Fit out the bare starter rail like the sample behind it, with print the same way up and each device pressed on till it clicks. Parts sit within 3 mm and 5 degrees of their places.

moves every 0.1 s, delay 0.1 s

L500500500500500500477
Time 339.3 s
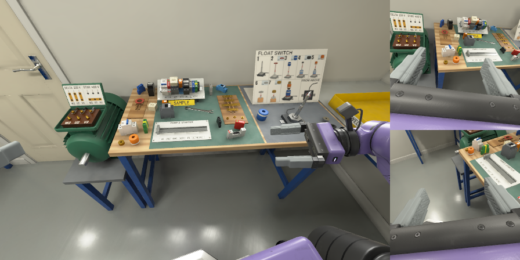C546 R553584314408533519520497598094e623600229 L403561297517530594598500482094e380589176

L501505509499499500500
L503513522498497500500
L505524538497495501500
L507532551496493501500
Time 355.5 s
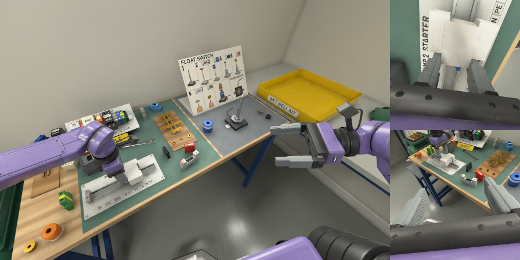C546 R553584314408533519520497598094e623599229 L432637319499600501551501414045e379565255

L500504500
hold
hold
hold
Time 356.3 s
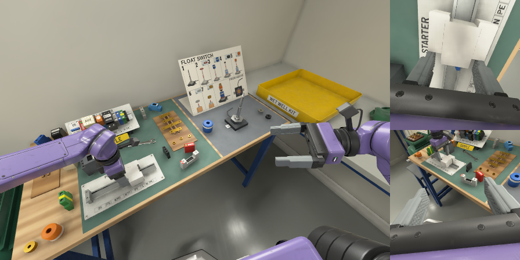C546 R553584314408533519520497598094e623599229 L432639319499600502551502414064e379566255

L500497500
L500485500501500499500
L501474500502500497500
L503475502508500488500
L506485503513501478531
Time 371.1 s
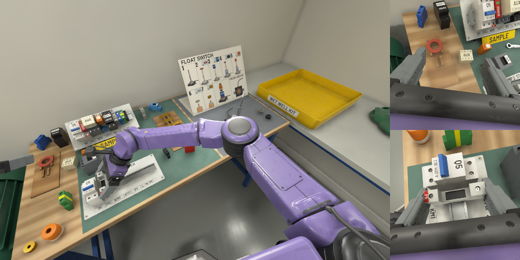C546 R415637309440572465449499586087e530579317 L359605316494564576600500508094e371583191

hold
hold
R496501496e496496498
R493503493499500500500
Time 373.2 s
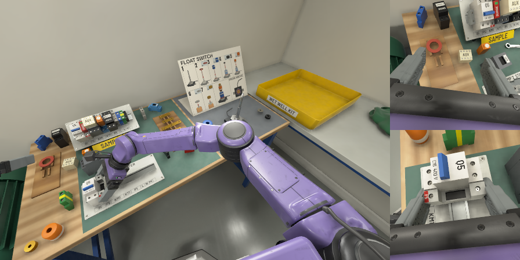C545 R413641308440571464449500586087e526582316 L359605316494564576600500508094e370583192

hold
R499508499
R499502500
R499500500
R499498500
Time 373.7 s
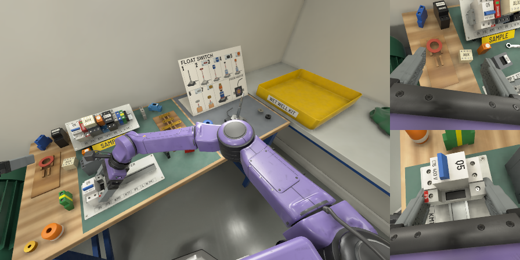C546 R413640308440571464449500586087e527581316 L359605316494564576600500508094e371583192

hold
hold
R500500500500500500500
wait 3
R500500500500500500510
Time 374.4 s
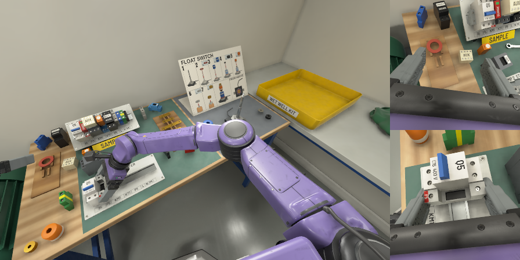C546 R414640308440571464449500586087e528581316 L359605316494564576600500508094e371583192

hold
R500499500 L500500500500500500477
R500487500
R501472501 L501500500
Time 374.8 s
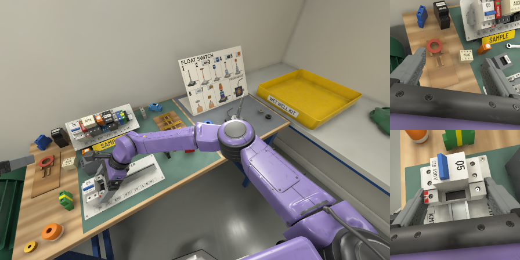C546 R414640308440571464449500586094e528581316 L359605316494564576600500508082e371583192

R513461507500505500500 L512502503
R528460514499511500500 L527504508
R544466523499516501500 L546506514500499500500
R554475528499519501500 L559507518
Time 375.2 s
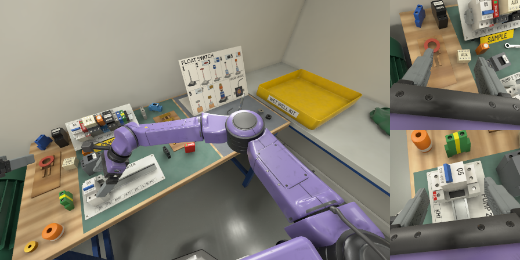C546 R418628310438571468454500589094e535573319 L363606317494564576600500508071e371583193

R560481531499521501500e566468505 L566509520500498500500
R560483531499522501500e564467498 L566510520
R560483531500522501500e562467491 L566510520500499500500
R560484531500522501500e558471486 L566510520500499500500
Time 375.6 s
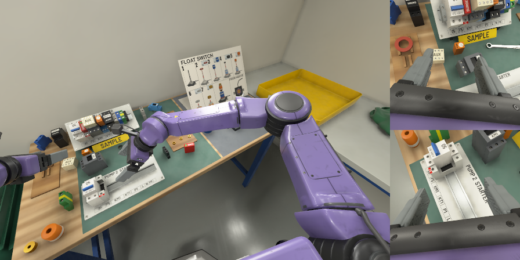C546 R438620321430570485479500598094e557562321 L385609324492564576599500510071e368577201

R561483532500522501500e557473481 L567510520
R562483532499522501500e555477477 L568510520500498500500
R562483532499522501500e553481473 L567509520
R562484532500522501500 L567510520
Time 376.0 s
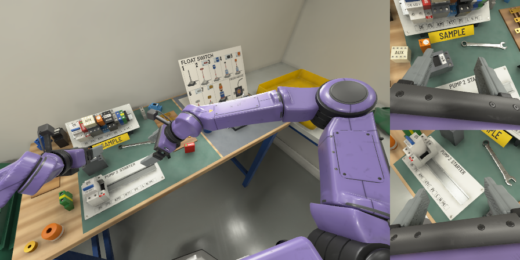C546 R460613332427568505507500600094e579551315 L410613332490565576599501512071e367567222

R562484532500522500500 L566510520500499499500
R563484532500522500500 L566509520
R563484532500522500500 L567510520500499499500
R564484533501522500500 L567509520501499500500
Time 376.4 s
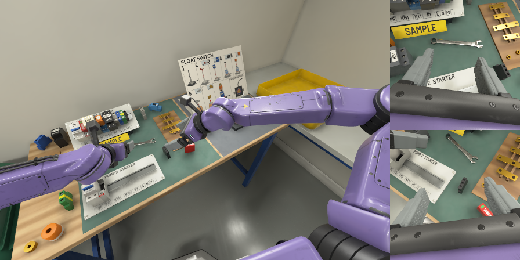C546 R483607344430567525534500594094e598548303 L434616339489565575599500514071e376559248

R564483533501522500500 L567510520501499500500
R564483532501523500500 L567510519500499500500
R564483532501523500500 L567510520500499500500
R564484532501523500500 L567509519500499500500
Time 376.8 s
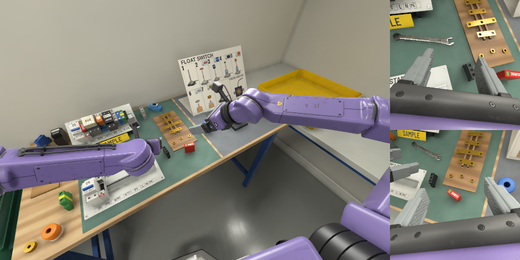C546 R506600356439566544558500581094e613553291 L459620347488564576599500516071e395557270

R565484532500522500500 L566509519500499500500
R565484532500522500500 L563509519
R562484530501521500500 L551512515500499500500
R556485526501520500500e509525490 L536515511
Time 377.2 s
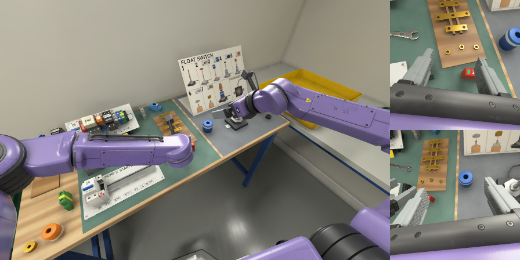C546 R529594367453565559578501562094e621563282 L483624354486565575598501518071e417560283

R539489518501514500500 L518512506
R520496509500508499500 L506507503
hold
hold
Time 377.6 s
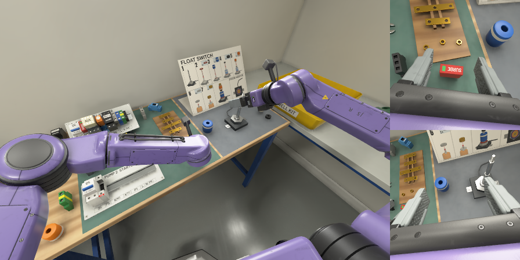C546 R545590374464564568589501547094e624570279 L493628357485564575598501518071e427564287

hold
L498506504501498499500
L496512508501497499500
L496519507
